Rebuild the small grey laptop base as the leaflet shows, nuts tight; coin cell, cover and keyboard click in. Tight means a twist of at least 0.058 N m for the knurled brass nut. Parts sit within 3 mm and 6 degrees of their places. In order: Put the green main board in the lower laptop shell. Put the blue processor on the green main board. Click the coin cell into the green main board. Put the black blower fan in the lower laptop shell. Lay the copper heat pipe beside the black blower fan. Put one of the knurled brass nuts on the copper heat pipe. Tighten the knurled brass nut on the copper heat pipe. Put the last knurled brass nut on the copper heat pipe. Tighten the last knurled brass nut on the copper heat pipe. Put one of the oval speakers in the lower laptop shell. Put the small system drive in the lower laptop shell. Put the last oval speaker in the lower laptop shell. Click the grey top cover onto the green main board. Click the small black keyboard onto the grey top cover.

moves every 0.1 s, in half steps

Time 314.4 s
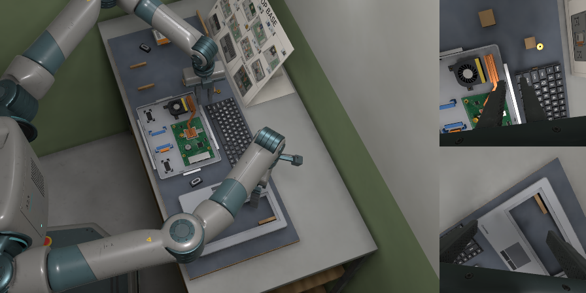C562 R534890425500600500466500406128e479820359 L491901510500600500594500533027e417804543

L532498547502410499500
L533496549502410499500
L533498551500410500500
L534502553500410500500
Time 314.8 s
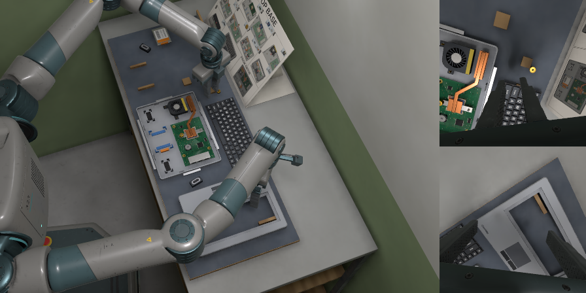C562 R534889425500600500466500406128e479820359 L496901518500600500565500576027e419805542

L533510551502414499500
L530516548501422498500
L525522537501438498500
L515528525501458498500
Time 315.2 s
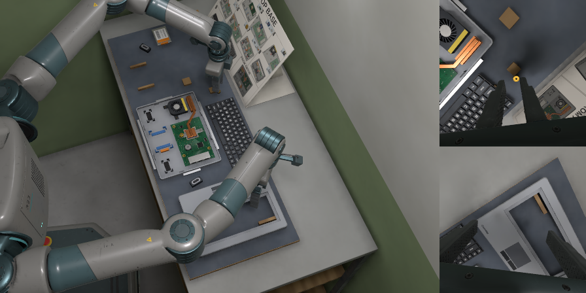C562 R534889425500600500466500406128e479820359 L502905526500600500528500596027e421808540

L507524510502476499500
hold
hold
hold
hold
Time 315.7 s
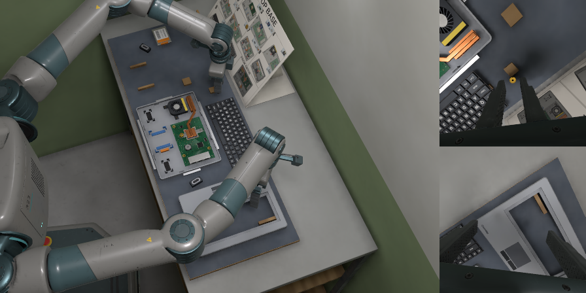C562 R534889425500600500466500406128e479820359 L502907527500600501520499598027e423810540

L498514499498500499500e511510495
L498530499e514514492
L498540499e514520492
L498536499
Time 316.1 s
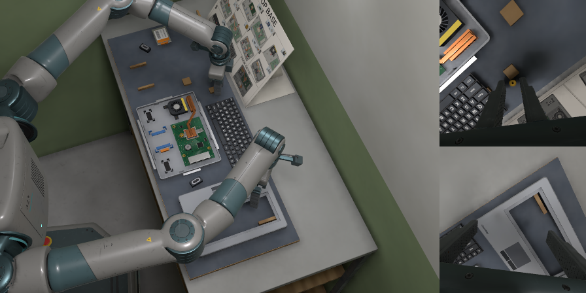C562 R534890425500600500466500406128e479820359 L502911527500600499520501598027e424811539

L499522498
hold
hold
L497496497500500500473
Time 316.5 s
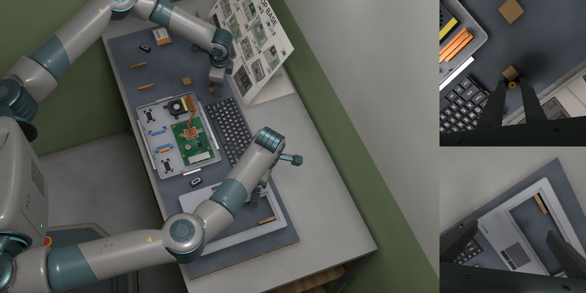C562 R534889425500600500466500406128e479820359 L502915527500600499520500598026e424813539

hold
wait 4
L498498499
L498494499
L498478499
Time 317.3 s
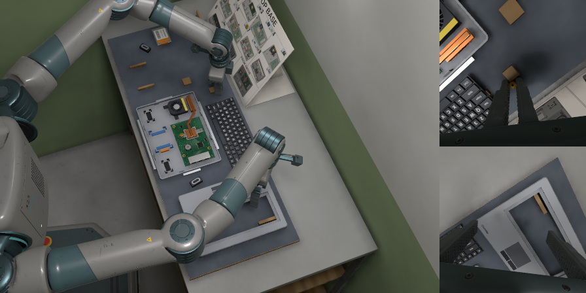C562 R534889425500600500466500406128e479820359 L502914527500600499520501598013e424813539

L499458496
L495438491502496499500
L492428477500486500500
L479436448500466500500
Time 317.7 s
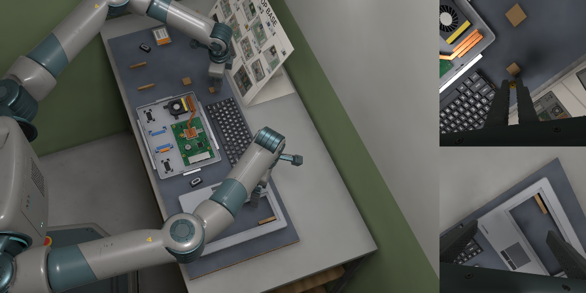C562 R534889425500600500466500406128e479820359 L502905525500600500516500599013e422809540

L469452419500446500500e491486505
L459474399501430502500e496490501
L457488392501420502500e507490494
L456494390500416500500e513484488
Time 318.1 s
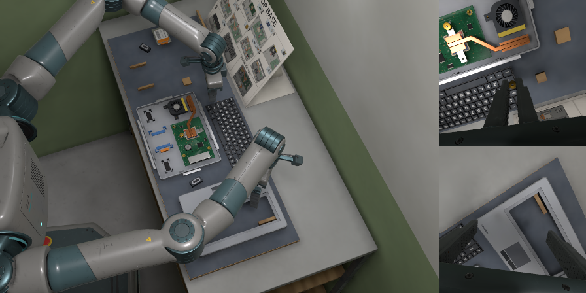C562 R534889425500600500465500406128e479820359 L496901510500600500477500597013e420806541

L456498390500416500500e518486484
L457502392500420500500e524488481
L458508396498426501500e529490477
L465518414498440501500
